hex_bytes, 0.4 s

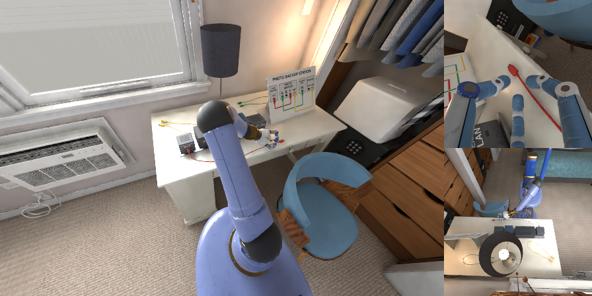R 295 602 588, 77 56 29, -52 83 -21, 27, tips 0 -21 147, 19 11 146, -19 11 147. Base. Camera 656, 0 75 66, 100 0 0

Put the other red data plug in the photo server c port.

77573EA1F8047867AABFE8007D48008278148017D9813800800800800
